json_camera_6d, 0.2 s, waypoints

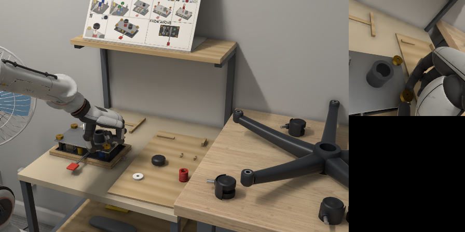R -225 113 1425, 3 89 46, 84 -27 48, 15, tips 25 41 154, 27 90 157, 9 63 98, -14 58 89, -31 57 79. Base. Camera 785, 1 -90 -44
{"arm": {"position": [-0.225, 0.113, 1.425], "rotation": [-0.549, -0.367, 0.751, 0.835, -0.272, 0.478], "gripper": 0.015, "thumb": [0.025, 0.041, 0.154], "index": [0.027, 0.090, 0.157], "middle": [0.009, 0.063, 0.098], "ring": [-0.014, 0.058, 0.089], "little": [-0.031, 0.057, 0.079]}, "base": [0.000, 0.000, 0.000]}

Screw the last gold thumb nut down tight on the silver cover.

{"arm": {"position": [-0.225, 0.113, 1.425], "rotation": [-0.549, -0.367, 0.751, 0.835, -0.272, 0.478], "gripper": 0.009, "thumb": [0.009, 0.045, 0.154], "index": [0.039, 0.086, 0.157], "middle": [0.009, 0.063, 0.098], "ring": [-0.014, 0.058, 0.088], "little": [-0.030, 0.057, 0.079]}, "base": [0.000, 0.000, 0.000]}
